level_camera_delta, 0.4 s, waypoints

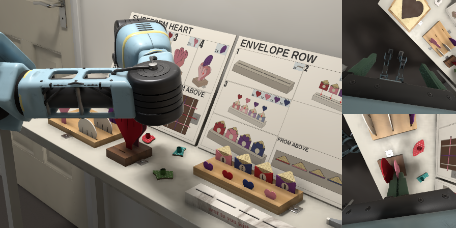R -93 504 1215, 0 100 0, 73 0 69, 2. L -518 271 1397, 0 100 0, 95 0 -30, 110. Base. Camera 1400, 0 38 93, 100 1 0

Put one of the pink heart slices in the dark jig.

R500501500500500500510 L500500500 B500500500
